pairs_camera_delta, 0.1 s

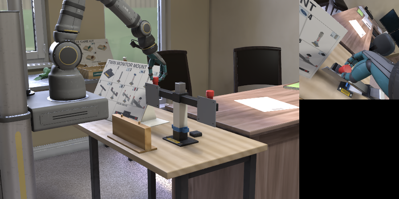R 23 -89 1706, -16 98 12, 88 9 46, 21, tips 12 23 104, 21 56 105, 5 57 105. Base. Camera 514, -2 -98 -22

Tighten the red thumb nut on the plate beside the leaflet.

position x=+0 y=-1 z=-1 rotation rx=+0.4 ry=+22.5 rz=+4.9 grip=-15 thumb thumb_x=+3 thumb_y=+18 thumb_z=-5 index index_x=-2 index_y=-10 index_z=-3 middle middle_x=+0 middle_y=-8 middle_z=-3 | base forward=+0 left=+0 turn_left=+0.0
